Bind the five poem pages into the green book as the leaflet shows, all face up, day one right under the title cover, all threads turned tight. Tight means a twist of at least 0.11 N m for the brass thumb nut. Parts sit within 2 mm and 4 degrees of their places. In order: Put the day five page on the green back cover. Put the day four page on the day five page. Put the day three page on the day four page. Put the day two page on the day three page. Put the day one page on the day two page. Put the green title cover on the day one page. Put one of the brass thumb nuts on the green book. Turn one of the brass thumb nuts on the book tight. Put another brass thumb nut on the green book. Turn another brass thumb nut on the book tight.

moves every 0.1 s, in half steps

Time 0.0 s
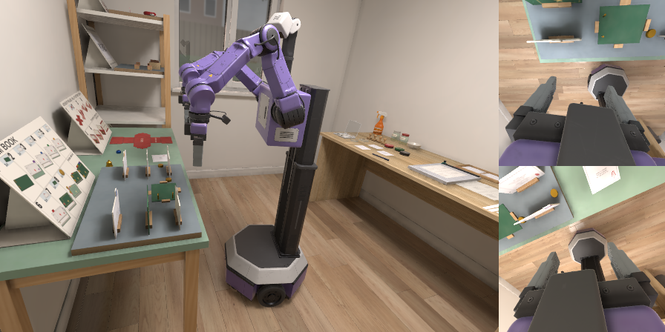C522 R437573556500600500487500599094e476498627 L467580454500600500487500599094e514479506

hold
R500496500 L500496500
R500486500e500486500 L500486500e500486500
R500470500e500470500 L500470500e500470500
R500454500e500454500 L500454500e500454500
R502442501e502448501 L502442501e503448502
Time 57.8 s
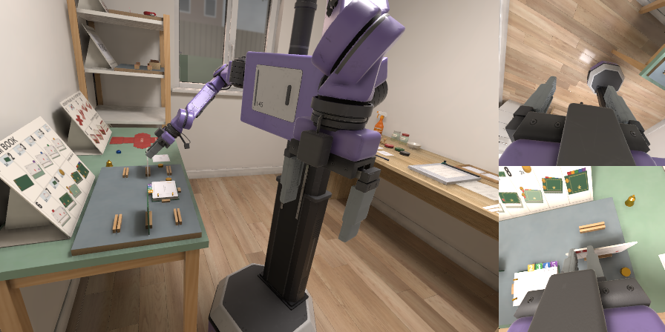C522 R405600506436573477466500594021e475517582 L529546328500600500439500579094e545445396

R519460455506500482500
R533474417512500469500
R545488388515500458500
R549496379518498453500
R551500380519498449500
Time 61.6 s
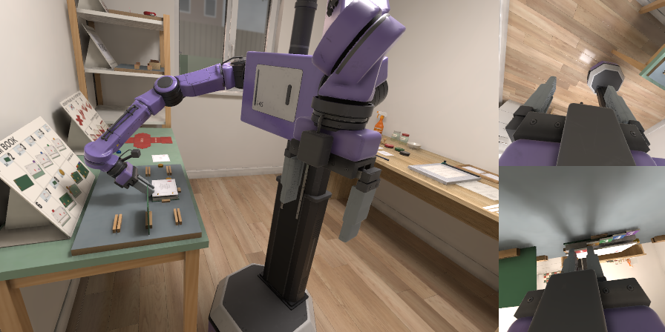C522 R423619462568569525466500594021e430531500 L529546328500600500439500579094e545445396

R500500500500500500510
R500500500500500500509
hold
hold
R500490500498498500500
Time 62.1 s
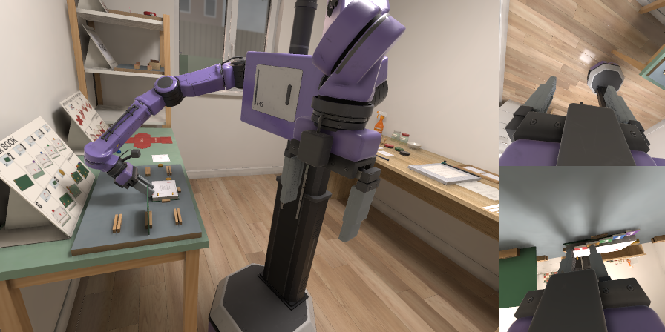C522 R423619462568569525466500594030e430531500 L529546328500600500439500579094e545445396

R496474499494496501500
R491450496485490507506
R488426492472484512500e477436573
R490414490461478519500
R495420489453474521500
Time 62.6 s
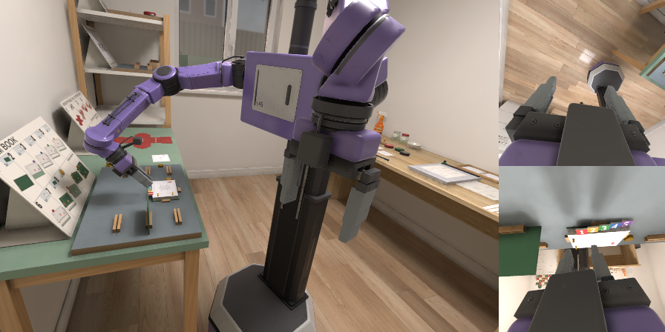C522 R422608461561576520458510590036e426521510 L529546327500600500439500579094e545445396

R499432486449470521500
R501440485449470521500
R501444485450470523500
R503444485450472523500
R505444485449472521500e520488582
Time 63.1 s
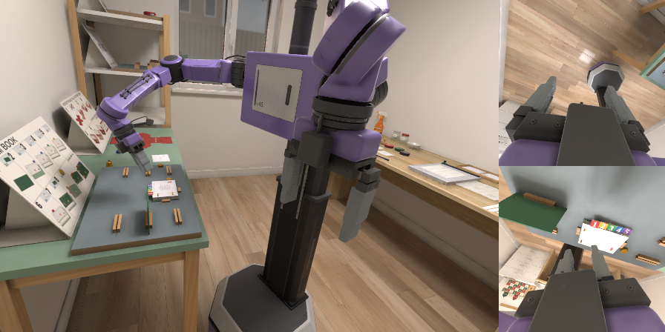C522 R422594458543590499435532569036e427512530 L529546327500600500439500579094e545445396

R504442483449470521500e523494577
R504444483449470521500e527500574 Le501502504
R504446483450470523500
R504450483450472523500
R504456483450472523500
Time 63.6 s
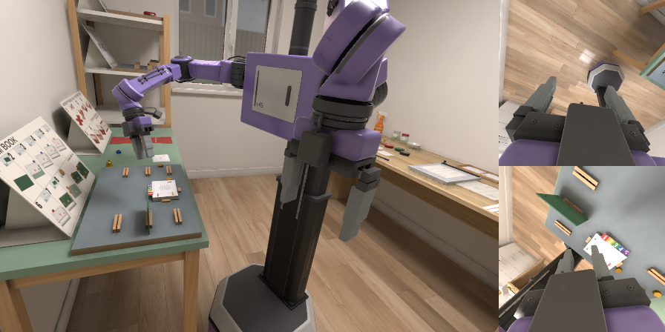C522 R423582454530591472416539537036e433512546 L529546328500600500439500579094e545446396

R504462483449472521500
R506468482449470521500
R506476480449470521500
R506482480448470524500
R504488481448472524500
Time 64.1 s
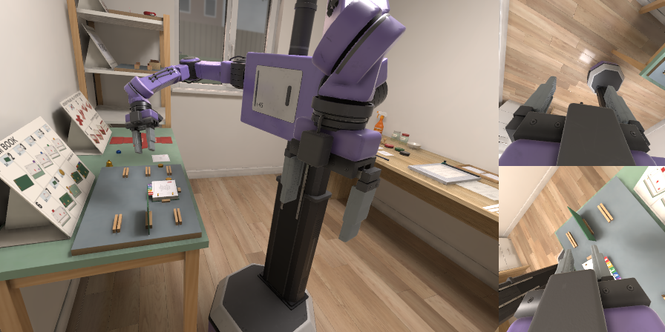C522 R424575450524579444405531502036e439512557 L529546328500600500439500579094e545446396

R506490482448472524500
R506492482450472523500
R507492484452472523500
R505492485457474520500
R506494489465480516500
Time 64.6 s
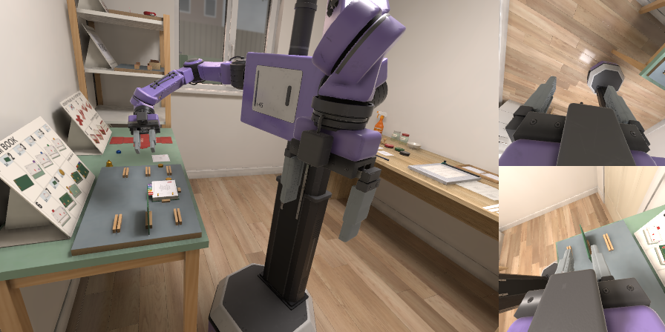C522 R425573446527559423404509474036e443514561 L529546328500600500439500579094e545446396

R504496491474486512500
R503498495483490508500
R502498498
hold
hold
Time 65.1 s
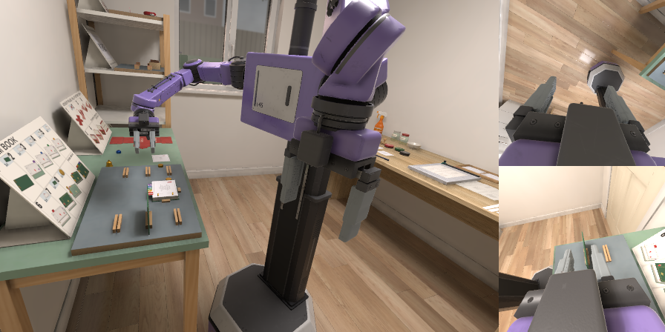C522 R426572445529550419406500466036e443514560 L529546328500600500439500579094e545446396

hold
R500508500 L500508500
R500520500e500522500 L500522500e500518498
R500538500e500540502 L500540500e500536498
R502554500e500554500 L500554500e500550498
R500562500e500554498 L500562500e499554496
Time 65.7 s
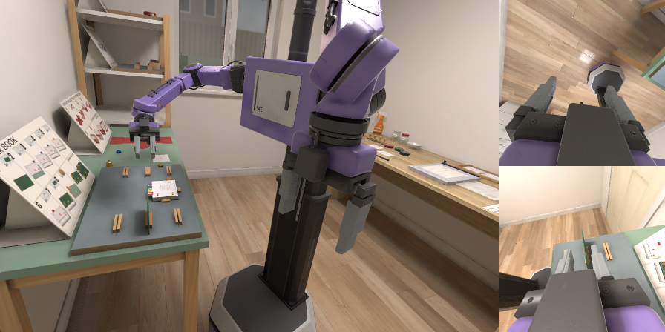C522 R426578445529550419406500466036e442520560 L529552327500600500439500579094e545451396

R500560500e500552498 L500558500e499552496
R500554500e500550500 L500552500e500550500
R500550500e500550500 L500550500e500550500
R502548500e500550500 L500548500e500550502
R500548500e500550502 L500548500e500550502
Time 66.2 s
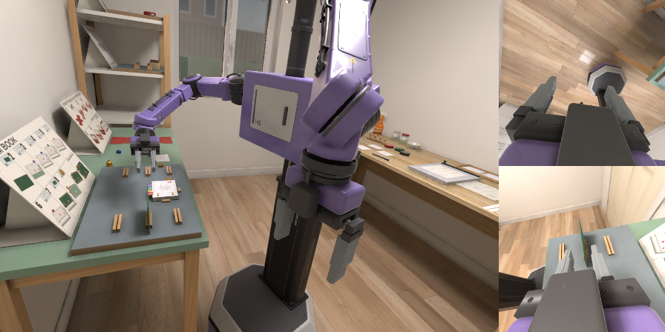C522 R426591445529550419406500466036e442532560 L529565328500600500439500579094e544462395

R500548500e500550502 L500548500e500550502
R500550500e500550502 L500550500e500550500
R500544500e502548502 L502544500e500548502
R500532500e503542503 L500532500e501542506
hold
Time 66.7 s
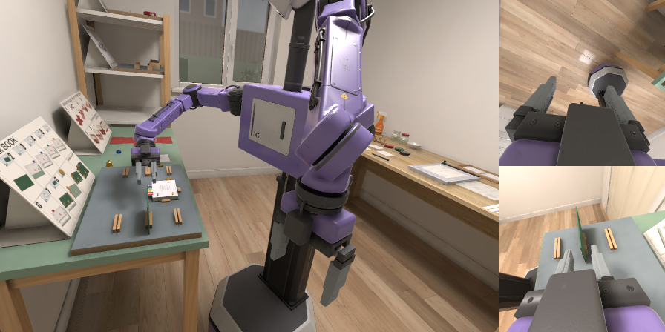C522 R426601445529550419406500466036e442542560 L529575327500600500439500579094e545473396

hold
L502500500
hold
hold
hold
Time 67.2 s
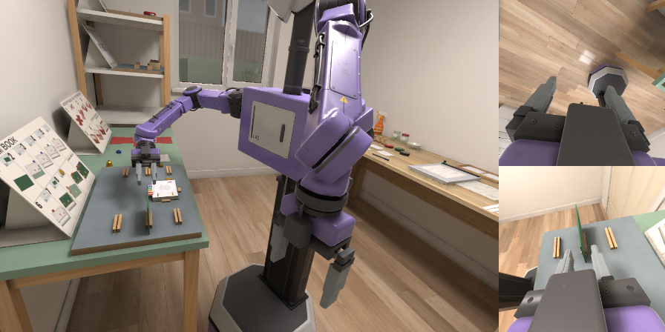C522 R426601445529550419406500466036e443544560 L529575327500600500439500579094e545474396

R503504495498500500484
R506508490
R509512484
R511516477
R511516475
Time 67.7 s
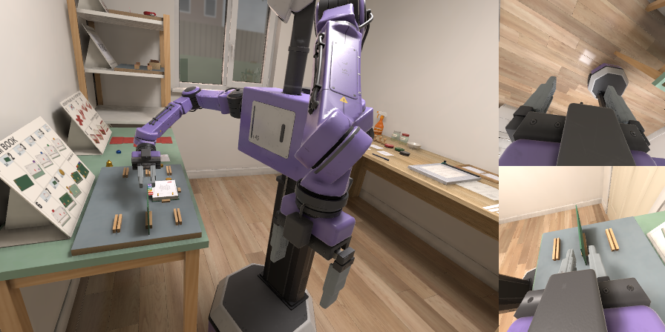C522 R427603442529550418406500466020e441545559 L530575327500600500439500579094e545474396

R510516479
R507510484
hold
R501502496
hold
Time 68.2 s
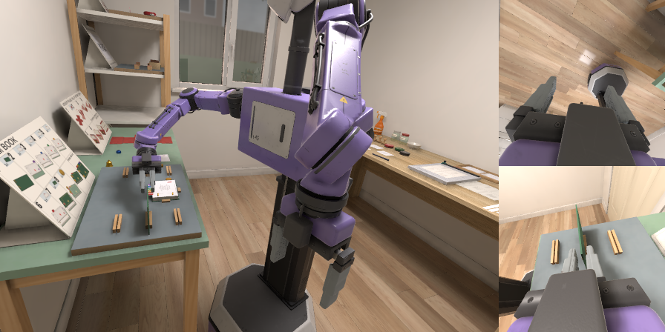C522 R428605439529550418406500466020e440546556 L529575327500600500439500579094e545474396

hold
R500500500500500500480
hold
hold
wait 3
R500492500
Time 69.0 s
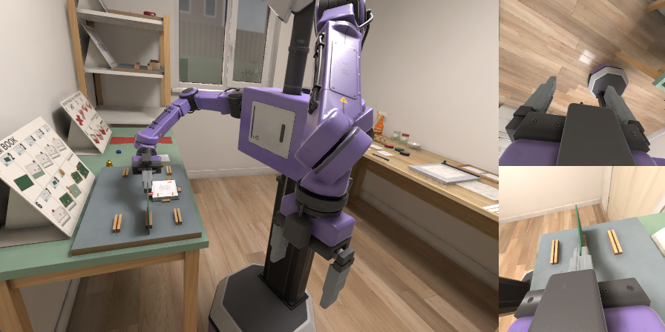C522 R428606439529550418406500466002e439546556 L529575327500600500439500579094e545474396

R500480502
R501464504502500498500
R498454511503500493500
R494462528508502482500
R489476543514504470500
